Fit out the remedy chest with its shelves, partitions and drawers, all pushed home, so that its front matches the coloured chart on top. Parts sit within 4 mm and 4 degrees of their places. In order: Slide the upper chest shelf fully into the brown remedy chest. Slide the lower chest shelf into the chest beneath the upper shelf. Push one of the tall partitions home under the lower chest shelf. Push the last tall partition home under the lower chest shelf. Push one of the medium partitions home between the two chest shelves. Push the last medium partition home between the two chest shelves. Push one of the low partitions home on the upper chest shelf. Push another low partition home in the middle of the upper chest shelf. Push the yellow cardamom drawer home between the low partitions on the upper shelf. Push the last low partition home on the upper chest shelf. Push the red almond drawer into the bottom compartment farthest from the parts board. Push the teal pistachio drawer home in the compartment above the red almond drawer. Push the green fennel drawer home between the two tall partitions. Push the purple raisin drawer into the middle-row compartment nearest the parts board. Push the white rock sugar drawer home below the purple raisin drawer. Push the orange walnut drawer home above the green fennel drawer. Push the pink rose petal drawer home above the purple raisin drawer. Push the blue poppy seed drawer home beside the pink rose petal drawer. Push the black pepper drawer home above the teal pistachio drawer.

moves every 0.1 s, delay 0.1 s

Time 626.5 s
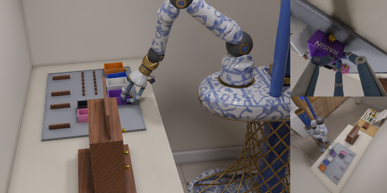C530 R465755688444582493513500401008t500489647i511507647m490506648e526631666

Rt500500499i495497500m500499499
Ri495496500
Ri494496499
Rt500506498i494496496m507496497
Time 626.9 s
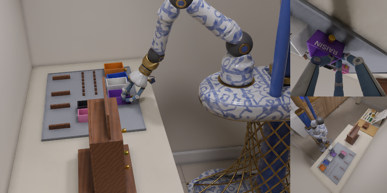C530 R465755688444582493513500401006t500487647i507505648m491506647e526631666

Rt500515493i485491489m517490490
Rt500522487i478486480m525485481
R500498500t500523486i476484479m526484479
R501490498i475484478
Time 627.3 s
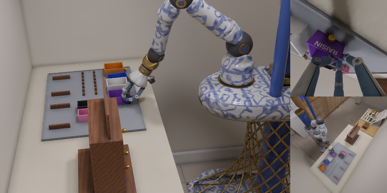C530 R465755688444582493513500401000t500490646i505504646m494504645e526631666

R502481495i476485479
R504479486
R507481475
R510483463
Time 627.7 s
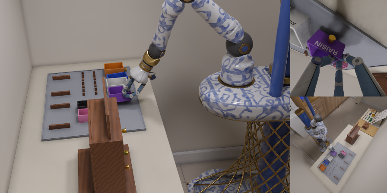C530 R466747681444582493513500401000t500490646i505504646m495504645e534624664

R513486454
R515487447
R515486444
R516485443
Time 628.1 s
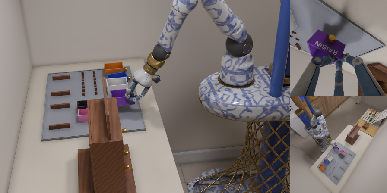C530 R472741659444582493513500401000t500490646i505504646m495504645e546618653

R516486443
R516486442
R516486442500500501500
R516486442
